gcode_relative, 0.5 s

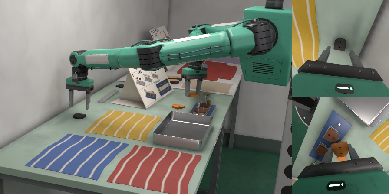R 363 29 108, 0 1 -100, 61 79 0, 49. L 785 329 53, 0 -1 -100, 99 12 0, 65. Base. Camera -162 1934 614, 36 -90 -26, -92 -38 6

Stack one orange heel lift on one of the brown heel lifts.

T1 G91 G1 X-23.3 Y-5.2 Z-1.1 A0.4 B-0.3 C19.4 S34.0
